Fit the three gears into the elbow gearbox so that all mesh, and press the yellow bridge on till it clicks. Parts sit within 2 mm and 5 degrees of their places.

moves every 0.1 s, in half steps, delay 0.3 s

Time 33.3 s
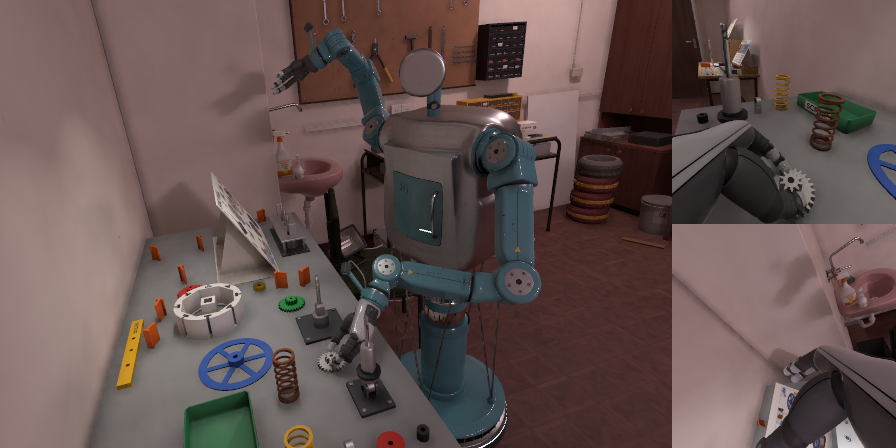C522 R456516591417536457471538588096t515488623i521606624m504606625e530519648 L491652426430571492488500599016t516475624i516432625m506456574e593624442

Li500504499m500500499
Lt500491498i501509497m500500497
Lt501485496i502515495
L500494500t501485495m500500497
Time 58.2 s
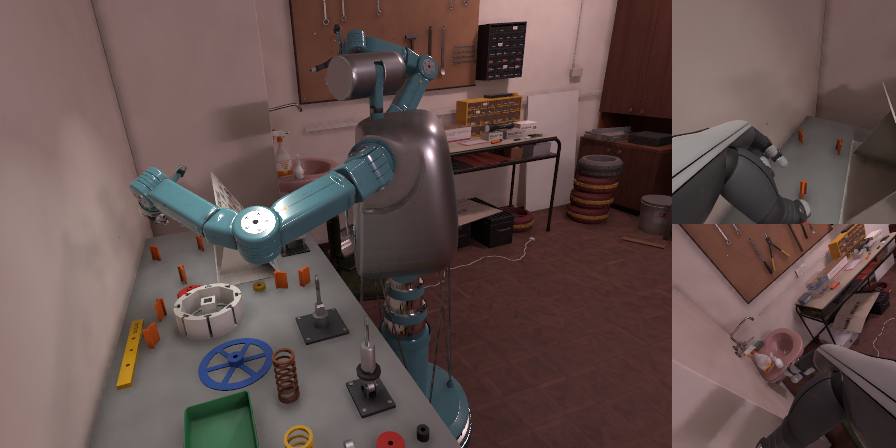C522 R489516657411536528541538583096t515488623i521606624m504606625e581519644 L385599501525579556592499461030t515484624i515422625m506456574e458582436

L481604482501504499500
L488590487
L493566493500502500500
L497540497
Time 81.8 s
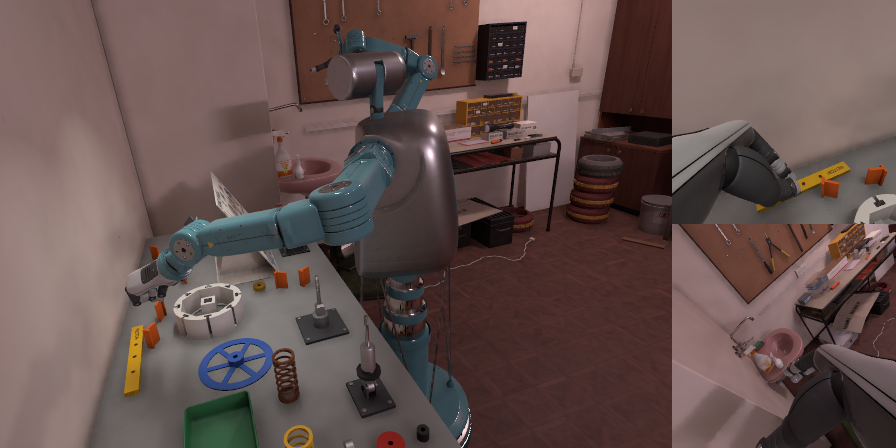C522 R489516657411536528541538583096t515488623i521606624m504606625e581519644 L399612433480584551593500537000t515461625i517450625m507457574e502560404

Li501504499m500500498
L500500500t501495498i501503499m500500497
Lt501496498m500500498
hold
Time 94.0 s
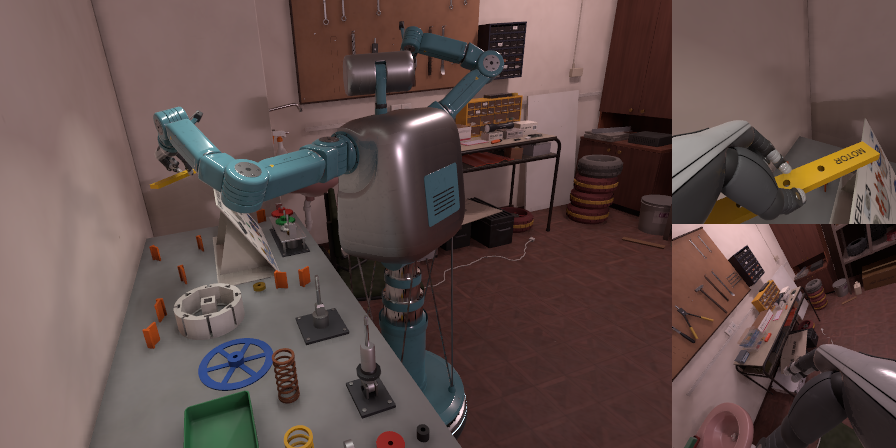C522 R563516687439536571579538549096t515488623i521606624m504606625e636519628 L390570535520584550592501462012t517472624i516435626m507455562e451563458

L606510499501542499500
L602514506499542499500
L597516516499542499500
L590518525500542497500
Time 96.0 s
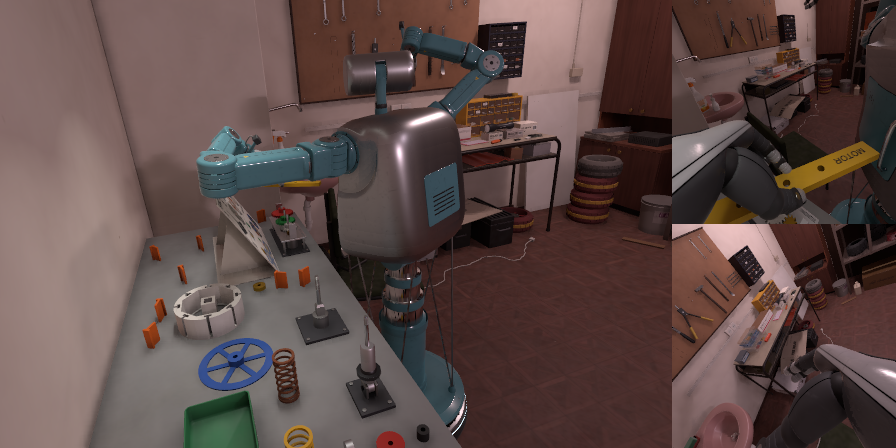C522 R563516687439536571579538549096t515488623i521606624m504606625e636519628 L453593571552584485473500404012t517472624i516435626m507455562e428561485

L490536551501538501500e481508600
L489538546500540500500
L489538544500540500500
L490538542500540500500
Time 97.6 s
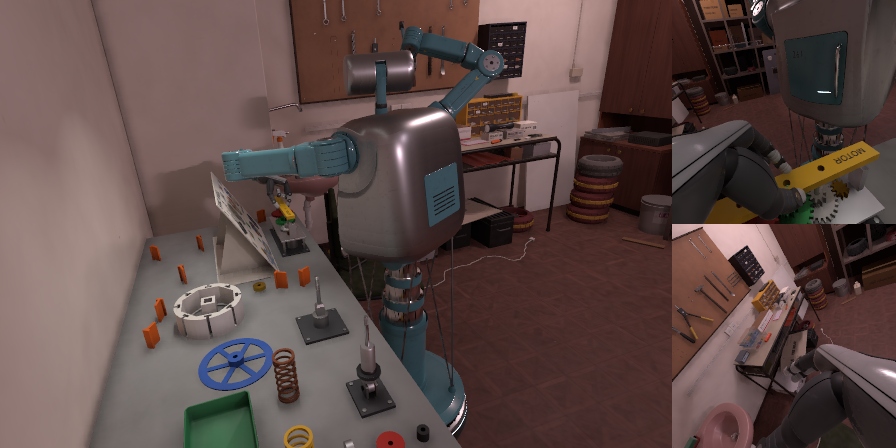C522 R563516687439536571579538549096t515488623i521606624m504606625e636519628 L447622597518584449405501467012t517472624i516435626m507455562e425572549

L504508507501506499500
L505510509
L504506504
L501506501t501486496i502514495
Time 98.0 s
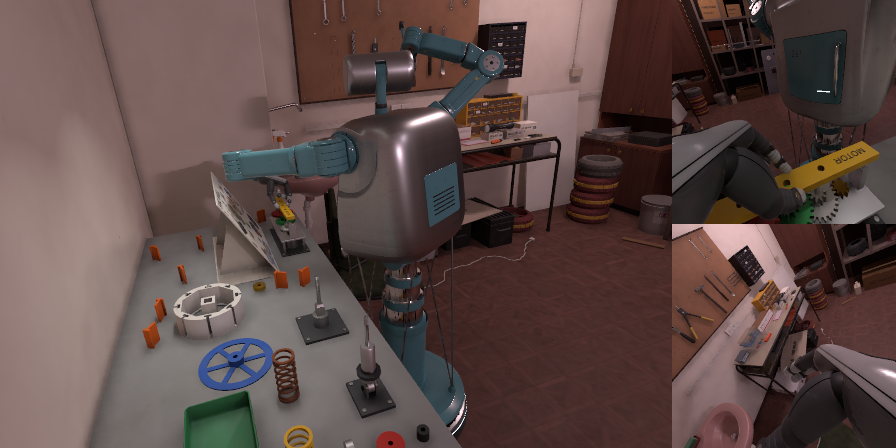C522 R563516687439536571579538549096t515488623i521606624m504606625e636519628 L447622597517584449405501469012t517472624i516435626m507455562e425572549

L500508500t500491498i500509497
L500510500
L500512500
hold
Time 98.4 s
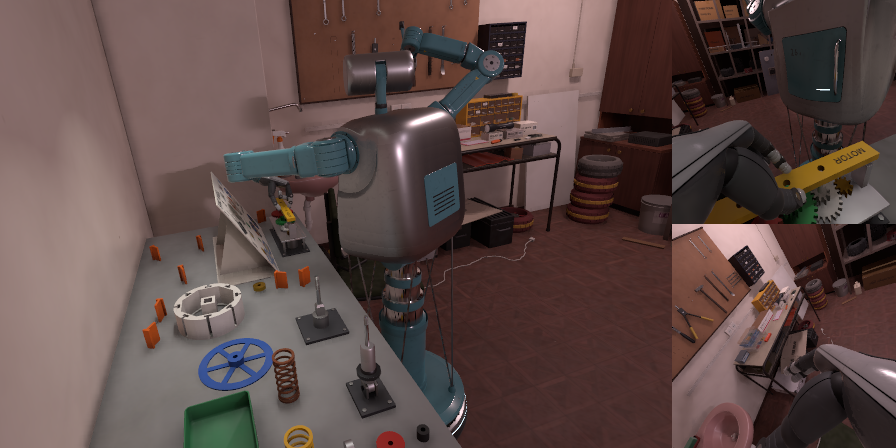C522 R563516687439536571579538549096t515488623i521606624m504606625e636519628 L447624598517584449405501470013t517472625i516435625m507455562e426573551

L500504500
hold
hold
hold
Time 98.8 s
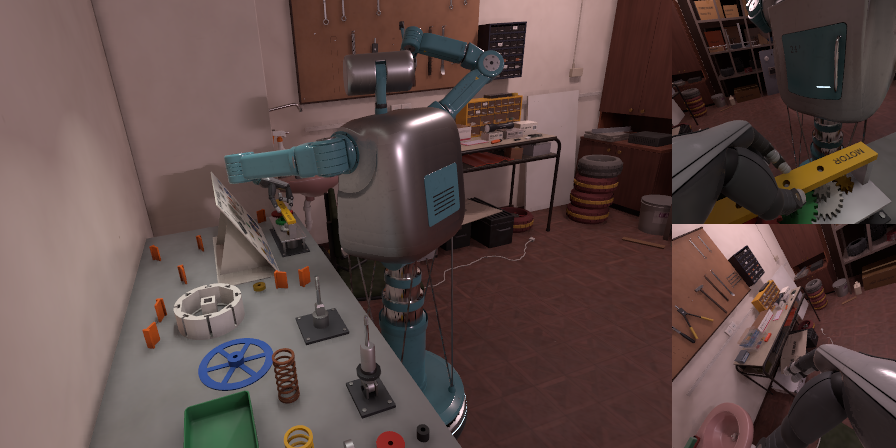C522 R563516687439536571579538549096t515488623i521606624m504606625e636519628 L447626598517584449405501470013t516473625i515435625m507455562e426574551

L500502500
L500506500
L500508500
L500508500
Lt500488497i502512497
L500506500t500486496i502514496
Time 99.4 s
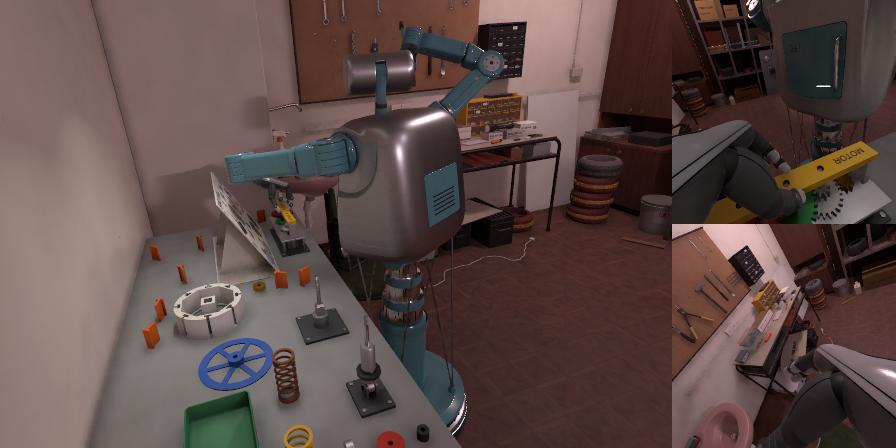C522 R563516687439536571579538549096t515488623i521606624m504606625e636519628 L447627598517584449405501470013t516473625i515435625m507455562e427574551

Lt500484496i502515496
Lt501483495i503517495
Lt500481494i503519494
L500502500t500480494i503520494
L500494500
L500492500
Lt501483495i503517494
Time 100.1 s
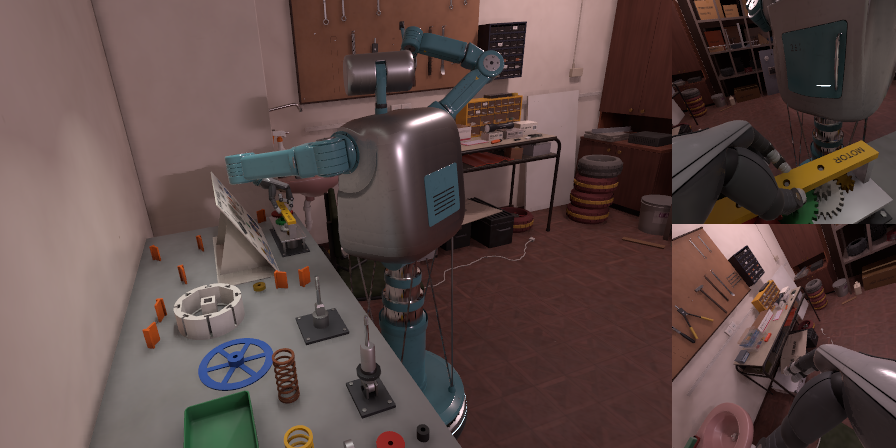C522 R563516687439536571579538549096t515488623i521606624m504606625e636519628 L447627598517584449405501470012t517472624i515435625m507455562e427575551

Lt501481494i503519493
Lt502480494i504520493
hold
Lt501485496i502515496
L500494500t500495499i500505499
L500492500t499501500i499500500
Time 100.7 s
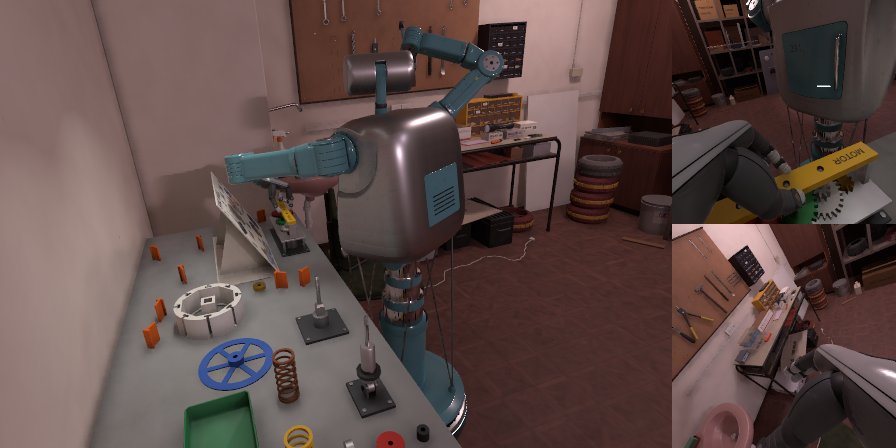C522 R563516687439536571579538549096t515488623i521606624m504606625e636519628 L447627598517584449405501470012t516472624i516435626m507455562e426574551

Lt500501500i500499500
L500494500t500502500i500499500
L500488500t500502500i500498500
L501474499t500505500i500494500m500500502
L506450497t500507500i500492500m500501506
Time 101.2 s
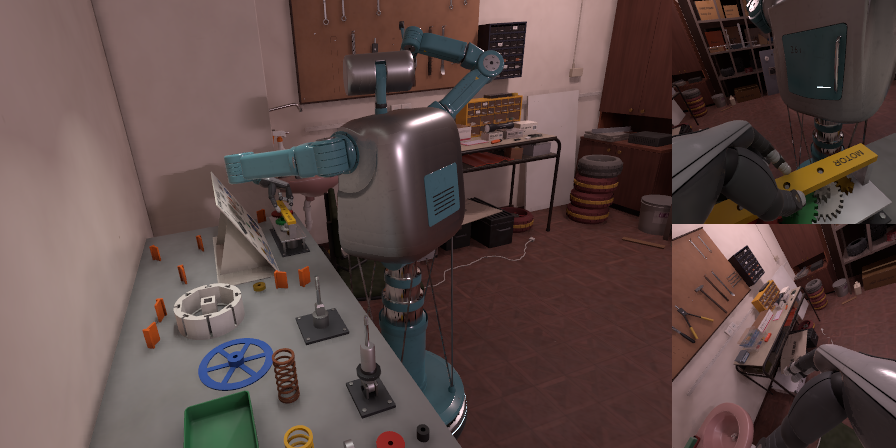C522 R563516687439536571579538549096t515488623i521606624m504606625e636519628 L447625598517584449405501470015t515474625i515434626m507455562e426574551

L510426496e492460486
L514408495m500500506e492450486
L519402493501500499500m499500506e492452486
L520412492e495460486
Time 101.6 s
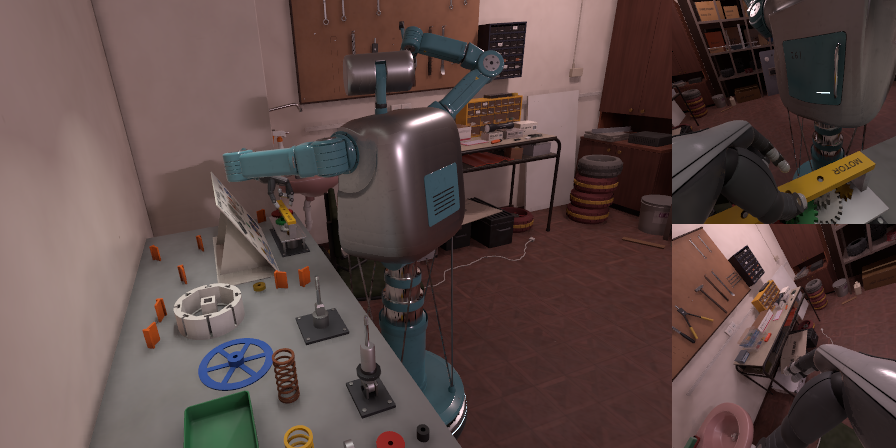C522 R563516687439536571579538549096t515488623i521606624m504606625e636519628 L448620598517584449405501470022t515478625i515428626m507455565e426572550

L517426492m500501503e497466491
L511448495
L507468496m500500501
L504486499
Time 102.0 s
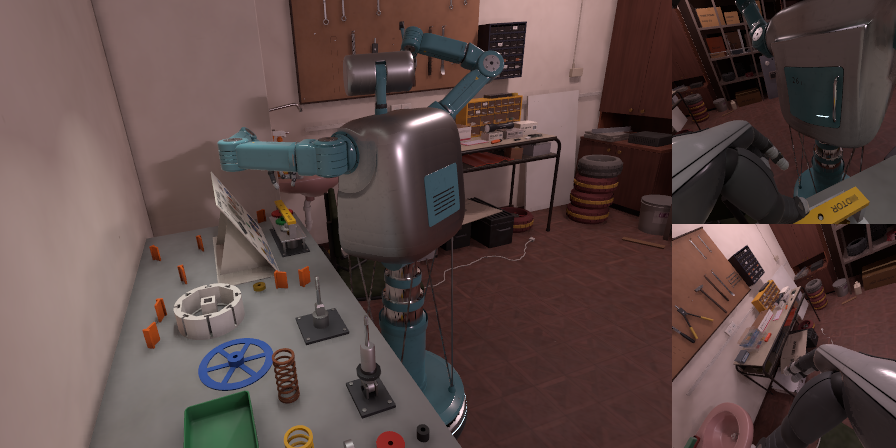C522 R563516687439536571579538549096t515488623i521606624m504606625e636520628 L451601597517585450405502470026t515482625i515425626m506456572e424562547

hold
hold
L500500500
hold
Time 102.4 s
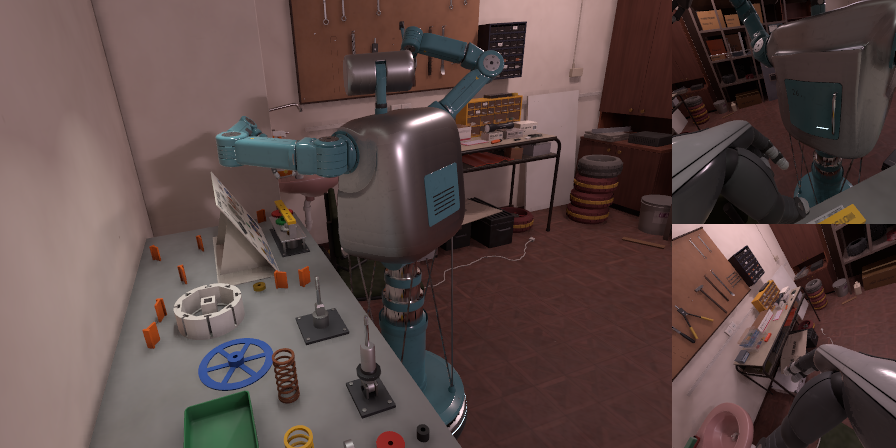C522 R563516687439536571579538549096t515488623i521606624m504606625e636519628 L453593596517585450405502470026t515482625i515425626m506457574e424558546

hold
hold
hold
hold
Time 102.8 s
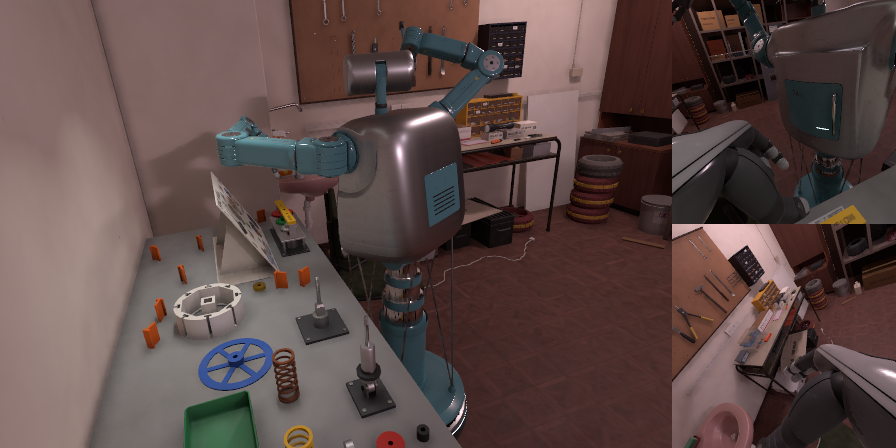C522 R563516687439536571579538549096t515488623i521606624m504606625e636519628 L453593596518585450405502470026t515482625i515425626m506456574e424558546

hold
hold
hold
hold
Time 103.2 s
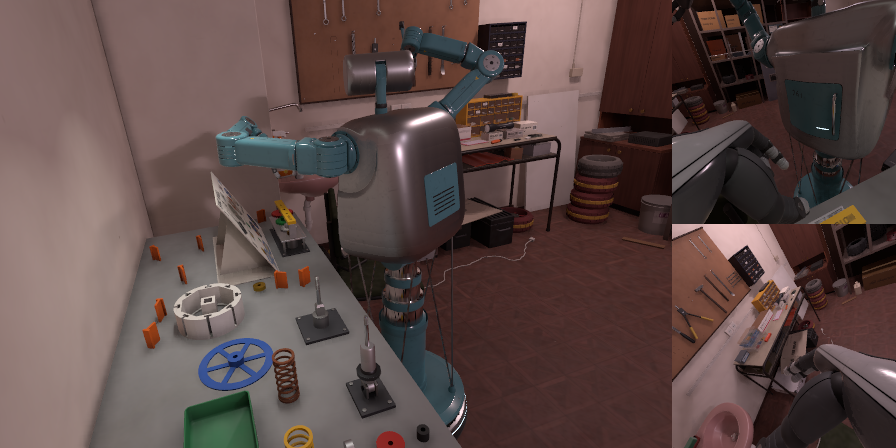C522 R563516687439536571579538549096t515488623i521606624m504606625e636519628 L453593596518585450405502470026t515482625i515425626m506456574e424558546

done
